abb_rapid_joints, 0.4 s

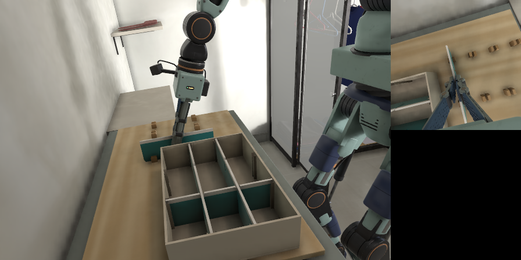R joints 2 42 -3 103 3 17 2, 617 -53 888, 32 -5 -94, -15 -99 0, 3. Torso joints 394. Base. Camera 709 569 1213, -20 -87 -44, -95 29 -13
MoveAbsJ [2.0,41.6,-3.3,102.5,2.6,16.8,2.3], vmax, fine, tool0;
g_MoveTo 3.0;
Set_torso [394.3];
Set_base [0.0,0.0,0.0];

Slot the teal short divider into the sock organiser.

MoveAbsJ [1.6,36.8,-3.8,102.4,2.3,21.7,2.5], vmax, fine, tool0;
g_MoveTo 0.0;
